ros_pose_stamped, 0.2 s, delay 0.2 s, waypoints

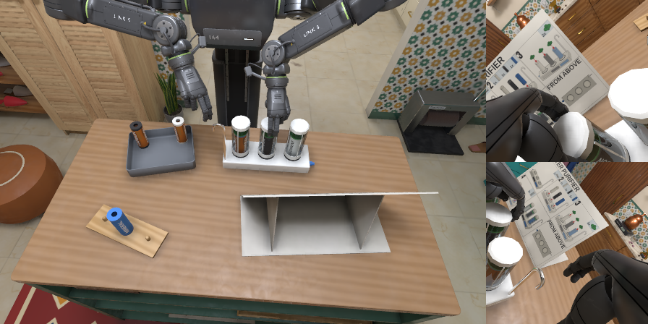R 447 -62 248, 0 0 -100, 82 57 0, 70, tips 13 -2 105, 20 80 106, 6 80 106, -8 34 55, -18 33 50. L 426 140 172, 0 0 -100, -99 -14 0, 49, tips 12 -7 104, 20 -69 105, 5 -68 106, -8 -36 47, -18 -35 43. Base. Camera 1012 85 775, -59 -3 -80, -6 100 2
right_pose: {position: {x: 0.4471, y: -0.0615, z: 0.2478}, orientation: {x: 0.462, y: 0.887, z: -0.002, w: 0.000}}
right_gripper: {position: 0.0699}
right_thumb: {thumb_x: 0.0127, thumb_y: -0.0022, thumb_z: 0.1047}
right_index: {index_x: 0.0204, index_y: 0.0802, index_z: 0.1057}
right_middle: {middle_x: 0.0056, middle_y: 0.0804, middle_z: 0.1055}
right_ring: {ring_x: -0.0084, ring_y: 0.0340, ring_z: 0.0555}
right_little: {little_x: -0.0179, little_y: 0.0328, little_z: 0.0500}
left_pose: {position: {x: 0.4261, y: 0.1396, z: 0.1724}, orientation: {x: -0.755, y: 0.655, z: -0.001, w: 0.001}}
left_gripper: {position: 0.0493}
left_thumb: {thumb_x: 0.0124, thumb_y: -0.0066, thumb_z: 0.1045}
left_index: {index_x: 0.0197, index_y: -0.0687, index_z: 0.1053}
left_middle: {middle_x: 0.0050, middle_y: -0.0682, middle_z: 0.1056}
left_ring: {ring_x: -0.0082, ring_y: -0.0359, ring_z: 0.0467}
left_little: {little_x: -0.0183, little_y: -0.0351, little_z: 0.0426}
base: {forward: 0.0000, left: 0.0000, turn_left: 0.000}

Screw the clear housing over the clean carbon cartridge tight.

right_pose: {position: {x: 0.4469, y: -0.0611, z: 0.2480}, orientation: {x: 0.466, y: 0.885, z: -0.002, w: 0.001}}
right_gripper: {position: 0.0702}
right_thumb: {thumb_x: 0.0129, thumb_y: -0.0028, thumb_z: 0.1046}
right_index: {index_x: 0.0203, index_y: 0.0804, index_z: 0.1057}
right_middle: {middle_x: 0.0056, middle_y: 0.0802, middle_z: 0.1055}
right_ring: {ring_x: -0.0084, ring_y: 0.0340, ring_z: 0.0556}
right_little: {little_x: -0.0177, little_y: 0.0329, little_z: 0.0501}
left_pose: {position: {x: 0.4243, y: 0.1382, z: 0.1719}, orientation: {x: -0.534, y: 0.846, z: 0.001, w: 0.000}}
left_gripper: {position: 0.0353}
left_thumb: {thumb_x: 0.0145, thumb_y: -0.0397, thumb_z: 0.0975}
left_index: {index_x: 0.0181, index_y: -0.0511, index_z: 0.1023}
left_middle: {middle_x: 0.0054, middle_y: -0.0517, middle_z: 0.1008}
left_ring: {ring_x: -0.0083, ring_y: -0.0352, ring_z: 0.0474}
left_little: {little_x: -0.0178, little_y: -0.0342, little_z: 0.0435}
base: {forward: 0.0000, left: 0.0001, turn_left: 0.000}
